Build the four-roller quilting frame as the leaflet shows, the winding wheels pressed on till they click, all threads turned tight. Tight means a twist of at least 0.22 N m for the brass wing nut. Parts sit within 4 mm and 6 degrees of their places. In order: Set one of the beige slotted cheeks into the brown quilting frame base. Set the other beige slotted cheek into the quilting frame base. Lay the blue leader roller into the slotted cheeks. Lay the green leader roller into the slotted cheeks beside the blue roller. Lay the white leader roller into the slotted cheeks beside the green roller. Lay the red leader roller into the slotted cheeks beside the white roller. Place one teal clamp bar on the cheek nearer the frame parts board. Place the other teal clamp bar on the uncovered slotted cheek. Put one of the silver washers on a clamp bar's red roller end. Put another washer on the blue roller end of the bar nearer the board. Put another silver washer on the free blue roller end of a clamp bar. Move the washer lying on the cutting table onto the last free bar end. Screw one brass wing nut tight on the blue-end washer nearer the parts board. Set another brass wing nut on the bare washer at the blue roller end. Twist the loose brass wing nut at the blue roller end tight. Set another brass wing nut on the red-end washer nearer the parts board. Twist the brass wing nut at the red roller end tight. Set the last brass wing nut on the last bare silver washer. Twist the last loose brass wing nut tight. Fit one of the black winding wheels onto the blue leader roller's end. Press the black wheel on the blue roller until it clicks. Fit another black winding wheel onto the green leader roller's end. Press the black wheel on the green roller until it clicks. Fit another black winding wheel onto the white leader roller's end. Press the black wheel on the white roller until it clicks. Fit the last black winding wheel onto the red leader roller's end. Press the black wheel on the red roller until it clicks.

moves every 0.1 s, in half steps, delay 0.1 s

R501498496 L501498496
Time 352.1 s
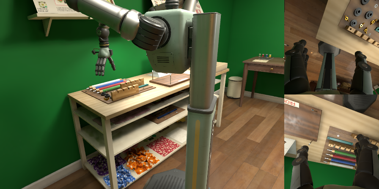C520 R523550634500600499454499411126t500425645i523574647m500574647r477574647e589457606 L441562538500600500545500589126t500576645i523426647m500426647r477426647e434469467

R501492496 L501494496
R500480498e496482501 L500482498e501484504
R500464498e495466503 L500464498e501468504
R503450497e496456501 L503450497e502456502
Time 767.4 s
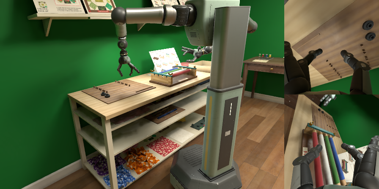C520 R600571678405527484469429564052t500465645i523601630m500534646r477602629e727510653 L465585609503600501401503490050t500535645i523398629m500467647r477398629e470482543

hold
hold
hold
hold
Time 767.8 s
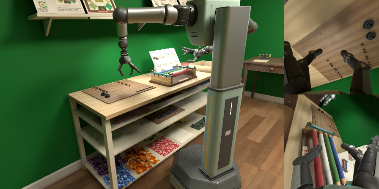C520 R600571679405527484469429564052t500465645i523601630m500534646r477602629e727510653 L465585609503600501401503489050t500535645i523398629m500467647r477398629e471482543

hold
hold
L486506489500490500500
L466518476500480500500
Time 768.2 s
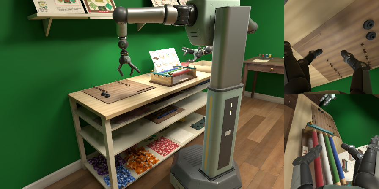C520 R600571679405527484469429564052t500465645i523601630m500534646r477602629e727510653 L465585609503600501401503490050t500535645i523398629m500467647r477398629e471482543

L441532462500464500500
L420542452500452502500
L408550443500444502500
L401552439500440502500
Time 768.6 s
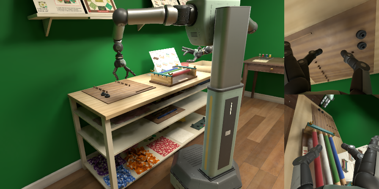C520 R600571679405527484469429564052t500465645i523601630m500534646r477602629e727510653 L453592602503600501406503465050t500535645i523398629m500467647r477398629e471485540

L404546442500442502500
L413542448500446502500
L433532459500458502500
L459520473500474502500
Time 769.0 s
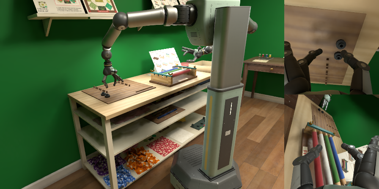C520 R600571679405527484469429564052t500465645i523601630m500534646r477602629e727510653 L432603590502600501430502429050t500535645i523398629m500467647r477398629e471490541

L482512488500488502500
L497508495
hold
L502500498
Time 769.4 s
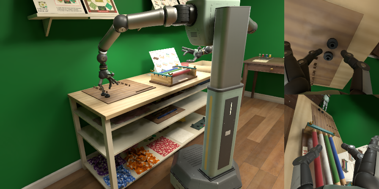C520 R600571679405527484469429564052t500465645i523601630m500534646r477602629e727510653 L426607586501600501439502420050t500535645i523398629m500467647r477398629e471492543

hold
hold
L502504498502492500500
L503514497502484500500
L503524495502480500500
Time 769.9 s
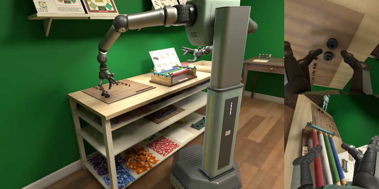C520 R600571679405527484469429564052t500465645i523601630m500534646r477602629e727510653 L426608587501600502441502419050t500535645i523398629m500467647r477398629e471493543

L503532495502480500500
L503534497500486500500
L502530498
L502522500
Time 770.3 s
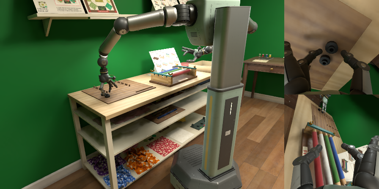C520 R600571679405527484469429564052t500465645i523601630m500534646r477602629e727510653 L426614586501600502453502412050t500535645i523398629m500467647r477398629e471496545

L502514498
L502506498502500500500
hold
hold
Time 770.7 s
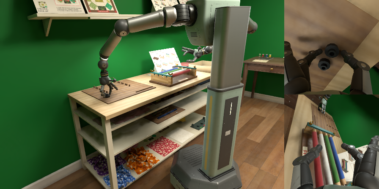C520 R600571679405527484469429564052t500465645i523601630m500534646r477602629e727510653 L426618586501600502453503412050t500535645i523398629m500467647r477398629e471499547

hold
hold
L502502500
L502506498
L502508498
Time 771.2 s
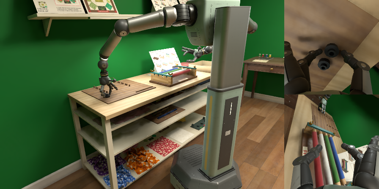C520 R600571679405527484469429564052t500465645i523601630m500534646r477602629e727510653 L426619586501600503453503412050t500535645i523398629m500467647r477398629e471499547

L502508498
L502510498
L502498498
hold
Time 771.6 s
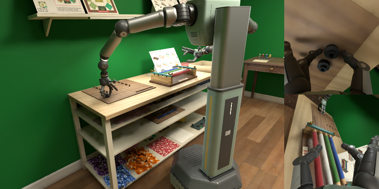C520 R600571679405527484469429564052t500465645i523601630m500534646r477602629e727510653 L426620586500600503453502412049t500534645i523398629m500467647r477398629e472500548

hold
hold
hold
hold
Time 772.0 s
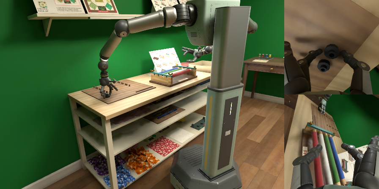C520 R600571679405527484469429564052t500465645i523601630m500534646r477602629e727510653 L426620586501600503453503412050t500534645i523398629m500467647r477398629e472500547

Lt500498500m500502500
Lt500495500m500505500
hold
Lt500495500m500505500
Lt500494500m500505500
Lt500494500m500505500
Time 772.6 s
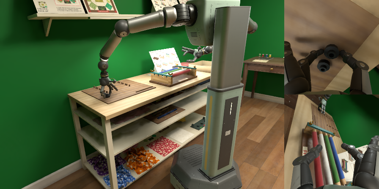C520 R600571679405527484469429564052t500465645i523601630m500534646r477602629e727510653 L426620586501600503453503412042t500531645i523398629m500472647r477398629e472499547

Lt500495499i500501501m500507498r500501501
Lt500491497i500506505m500515495r500506505
L502494498t500487496m500521493
L502486498t500489497i500506505m500516495r500506505
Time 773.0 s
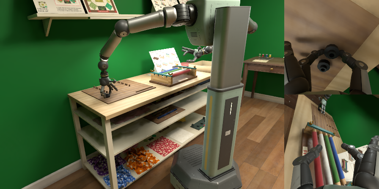C520 R600571679405527484469429564052t500465645i523601630m500534646r477602629e727510653 L426620586501600503453503412037t500529645i523400632m500474646r477400632e472499547

L504466499t500494498i500506505m500510497r500506505
L511446505t500495499i500507505m500507498r500506505
L531432517500504500500i500507505r500507505
L553432530500506500500m500509498r500504503
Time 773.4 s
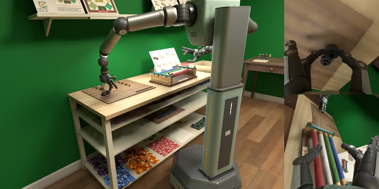C520 R600571679405527484469429564052t500465645i523601630m500534646r477602629e727510653 L428612587501600503453503412038t500529645i523408638m500474646r477407637e471496543

L576440543498508500500i500505503
L594450555498512500500t500493498i500505503m500511497r500502501
L598456556498512500500t500491498m500513497r500501501
L602456557500512500500t500493498i500504502m500511497r500501501e497484512
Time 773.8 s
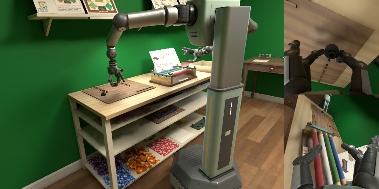C520 R600571679405527484469429564052t500465645i523601630m500534646r477602629e727510653 L445600597500600502446502416037t500529645i523414641m500474646r477411640e471491537

L602456557500512500500t500494499i500504502m500509498r500503501e497484524
L600456557500512498500t500495499m500508498r500501500e497488534
L604456558498512498500i500502501e496490548
L602456557498510500500t500494498i500502501m500509498r500496497e500486555
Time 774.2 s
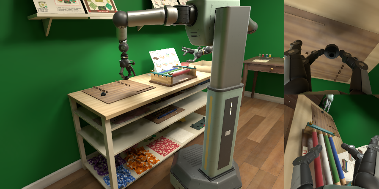C520 R600571679405527484469429564052t500465645i523601630m500534646r477602629e727510653 L467590610501600502439502421037t500529645i523418643m500474646r477416643e471488541

L602456559500512500500
L600456559500512498500m500508498r500494496
L601458555500512498500t500495499
L601458555501512496500e510474578
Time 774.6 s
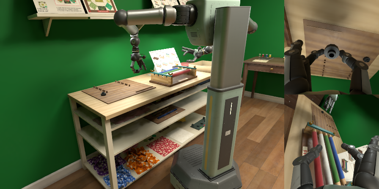C520 R600571679405527484469429564052t500465645i523601630m500534646r477602629e727510653 L489581623501600502432502427037t500529645i523419644m500474646r477415643e471485553

L603464555508510492500e512470566
L602470557518510485500e509482541
L603482555527512477500t500494499m500509498e502514509
L601486555537512471500t500492498i500501500m500511497
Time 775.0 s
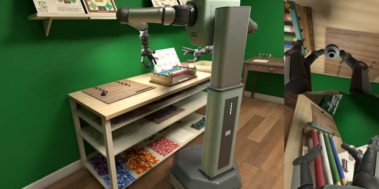C520 R600571679405526484469429564052t500465645i523601630m500534646r477602629e727510653 L511574636508599510427513433038t500529645i523419644m500474646r477414642e473480566

L599490552540510468500t500491498m500513497r500497498
L599492554540510468500t500490498i500502501m500515496
L602492557542512466500t500489497i500502501m500517495
L602492559542512466500t500487496m500518494e501546494
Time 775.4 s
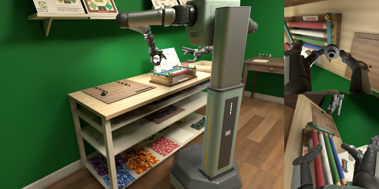C520 R600571678405527484469429564052t500465645i523601630m500534646r477602629e727510653 L534572649532588535428546448037t500528645i523420644m500474646r477414642e472487564

L600494559542510466500e505546505
L600494559542510466500t500486497m500520494
L600496559544510467500
R498498498 L600496559544510467500
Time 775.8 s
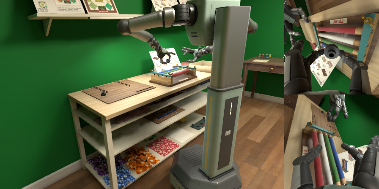C520 R600571679405527484469429564052t500465645i523601630m500534646r477602629e727510653 L557570663555564554440575472036t500528645i523422645m500474646r477414642e473497566

R489490502 L594496555540508468500
R478482505 L589496552537508469500e539576547
R472478506 L565498539529506478500
R474480505 L542500525521502486500
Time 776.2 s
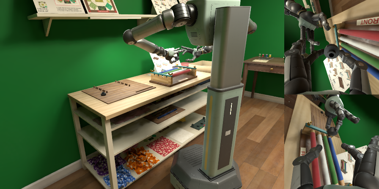C520 R597569680405527484469429564052t500465645i523601630m500534646r477602629e726510654 L578569675570534563458591499036t500528645i523422645m500474646r477414642e480514575

R485490501 L520504513512500492500t500489497i500501500m500517495
R494502499 L504508501t500493498m500511497
Lt500495499m500509498
Li500498499
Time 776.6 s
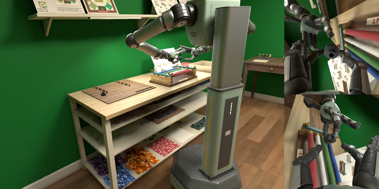C520 R595568681405527484469429564052t500465645i523601630m500534646r477602629e724511656 L582570677572526565462592505037t500528645i523423645m500474646r477414642e484520578

L498500498r500496497
Lt500494498
hold
hold
L499498496
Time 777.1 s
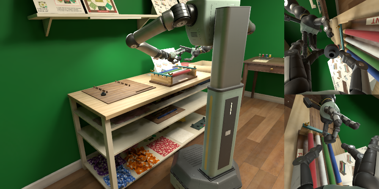C520 R595568681405527484469429564052t500465645i523601630m500534646r477602629e724512656 L582570677572526565462592505037t500529645i523421644m500474647r477415643e484520578

L497498495
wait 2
L500498498
hold
R495500495
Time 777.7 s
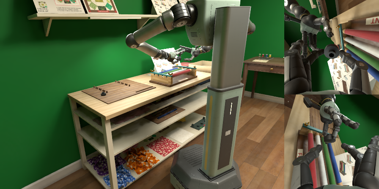C520 R595568681405527484469429564052t500465645i523601630m500534646r477602629e724512656 L581570677572526565462592505037t500529645i523421644m500474647r477415643e484520578

R491502494
R483506492
R476508489
R470510487
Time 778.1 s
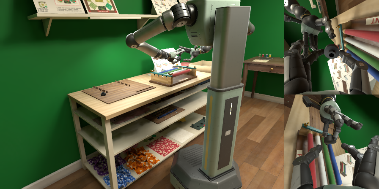C520 R592569680405527484469429564052t500465645i523601630m500534646r477602629e723513656 L581570677572526565462592505037t500529645i523421644m500474647r477415643e484520578

R466512486
R472510488498502500500
R482506490
R489502494
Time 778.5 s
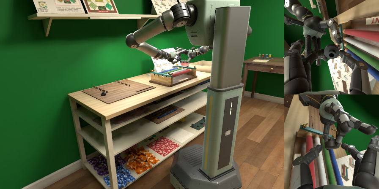C520 R586571678405527484470430564052t500465645i523601630m500534646r477602629e719517658 L581570677572526565462592505037t500529645i523421644m500474647r477415643e484520578

hold
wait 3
Rt500501500m500498500
Rt500505500m500495500
Rt500508500m500492500
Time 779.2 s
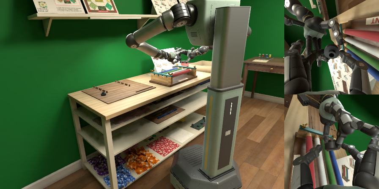C520 R585572677405527484470430564051t500465645i523601630m500533646r477602629e718518658 L581570677572526565462592505037t500529645i523421644m500474647r477415643e484520578

Rt500505500m500495500
R500500498t500505500m500495500
Rt500505500m500501500
Rt500507498i500500499m500489497r500498501
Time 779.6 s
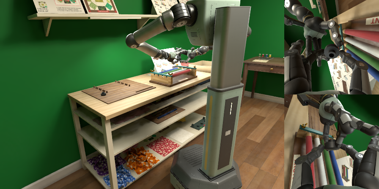C520 R585572677405527484470430564039t500471645i523601630m500528647r477602629e718518658 L581570677572526565462592505037t500529645i523421644m500474647r477415643e484520578

Rt500514496i500497502m500476492r500494505
Rt500515495i500494505m500473491r500494505
Rt500516495i500494505m500474491r500494505
Ri500495504m500475492r500494505
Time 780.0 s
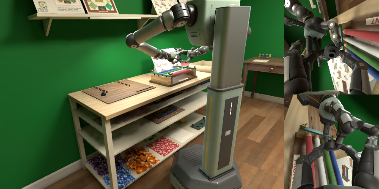C520 R585572677405526484470430564034t500474644i523595636m500526646r477597633e718518658 L582570677572526565462592505037t500529645i523421644m500474647r477415643e484520578

Rt500515495m500476492r500493505
Rt500514496i500497502m500477493r500493504 Lt500495499i500499500m500507498r500496497
Rr500493504 Lt500498500m500502500r500498499
Ri500498501r500493504 Lt500501500i500501500m500499500r500499500
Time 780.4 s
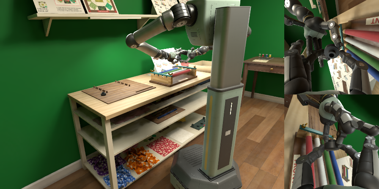C520 R585572677405527484470430564034t500474644i523590639m500526646r477589639e718518658 L582570677572526565462592505037t500529645i523420644m500474647r477415643e484520578

Ri500498501r500493504 Li500501500
Ri500497502m500477493r500493504 Lt500501500m500499500
Rt500513496i500496502m500478493r500493503 Lt500501500m500499500
Lt500503500i500497499m500496500r500498499
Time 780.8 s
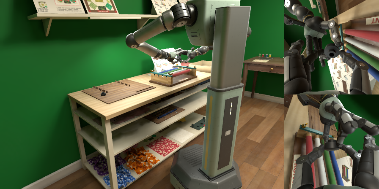C520 R585572677405527484470430564034t500474644i523588641m500526646r477582643e718518658 L581570677572526565462592505040t500530645i523421644m500472647r477415642e484520578

Lt500505500i500490495m500495500r500493495
Ri500497501r500499501 L499498496i500484491r500490493
Ri500496502 L492496490t500503500i500484490r500490493
R502498498 L483494484i500487491
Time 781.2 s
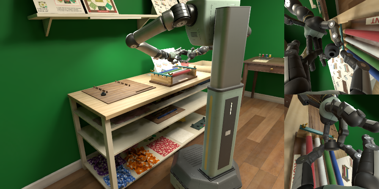C520 R585572677405527484470430565034t500474644i523583643m500526646r477578645e718518658 L581570677572526565462592505048t500534645i523410639m500468647r477410639e484520578

R514500509502500500500t500514496i500496502m500477492 L472492478501504506500i500491493m500499500r500495496
R532502523502500498500 L459492473499510512500i500494495r500495495
R554504543503500495500 L450498477498522526500r500494495
R575508559506498493500 L444506486495534540500i500498498e483426521
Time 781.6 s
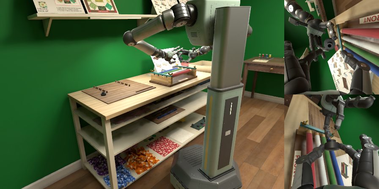C520 R590573681405528484469429564034t500474644i523579645m500526646r477578645e719517657 L574569672573531561456589507050t500535645i523399631m500467647r477403633e480516573

R588512573506498493500 L442512493493540550500e492412545
R595512578506500493500 L439514497494544556500r500499499
R596512576506500491500 L439516497493548558500
R594510576506500491500 L439514497493548558500
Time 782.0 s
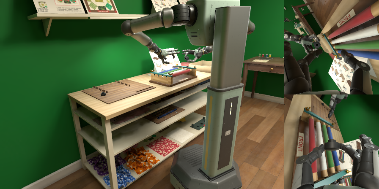C520 R609576697407534485465429561034t500474644i523579645m500526646r477578645e724511656 L561572670571560537430568522050t500535645i523398629m500467647r477398630e478499579

R592510575504500491500 L442516495493546560500
R594512576506500491500e487484522 L442520493493546560500r500498498
R589514571506498491500 L446524492493546560500e565428588
R581518569506498491500 L448530493493548560500e576434590
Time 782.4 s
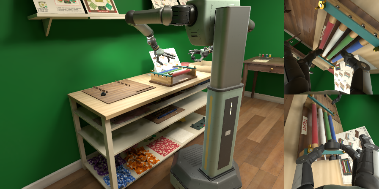C520 R630579715409540487460429557034t500474644i523579645m500526646r477578645e723507658 L548577669547587513419537546050t500535645i523398629m500467647r477399631e484483594

R550532550506500491500 L455532492494544556500
R520548531506500491500 L459532489495540552500
R489560512504500491500 L468526489497532542500e560492554
R471564500504500491500 L479518493498522528500e537510535
